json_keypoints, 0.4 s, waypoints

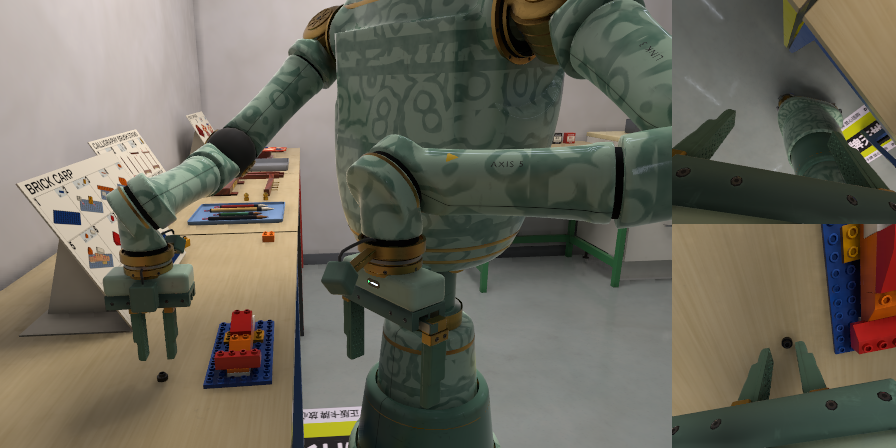R 495 -58 46, 1 0 -100, -86 52 -1, 28. L 336 256 107, 0 0 -100, 0 -100 0, 110. Base. Camera 678 628 410, -57 -78 -26, -80 59 -2
{"right": {"points": [494.4, -58.7, 166.5, 515.9, -70.7, 46.7, 475.0, -46.0, 46.3]}, "left": {"points": [335.8, 256.4, 226.6, 335.7, 191.4, 106.6, 335.7, 321.4, 106.6]}, "base": [0.0, 0.0, 0.000]}

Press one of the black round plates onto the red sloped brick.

{"right": {"points": [490.4, -58.2, 140.1, 512.1, -70.3, 20.2, 471.1, -45.6, 19.9]}, "left": {"points": [335.7, 256.5, 226.4, 335.7, 191.6, 106.4, 335.7, 321.6, 106.4]}, "base": [-0.1, -0.1, 0.000]}
